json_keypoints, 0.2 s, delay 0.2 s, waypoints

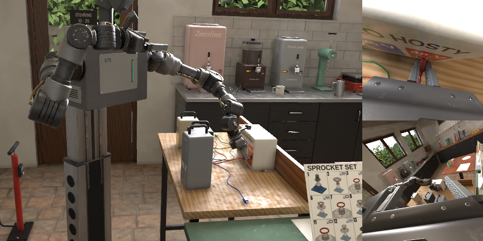R 448 -122 664, 5 100 -7, 96 -7 -28, 110. L 484 546 58, 32 38 -87, 75 -66 -1, 15. Base. Camera 1380 -1087 757, -61 74 -27, 77 64 4
{"right": {"points": [441.6, -241.6, 671.7, 385.7, -117.5, 681.9, 510.1, -126.6, 645.2]}, "left": {"points": [445.8, 500.4, 162.7, 497.1, 534.1, 58.2, 470.8, 557.1, 58.5]}, "base": [0.0, 0.0, 0.000]}

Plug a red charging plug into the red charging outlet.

{"right": {"points": [444.4, -238.7, 671.7, 388.5, -114.5, 681.7, 512.8, -123.7, 644.8]}, "left": {"points": [451.8, 508.0, 161.2, 499.4, 548.3, 58.3, 484.3, 561.4, 58.3]}, "base": [0.2, 0.0, 0.000]}
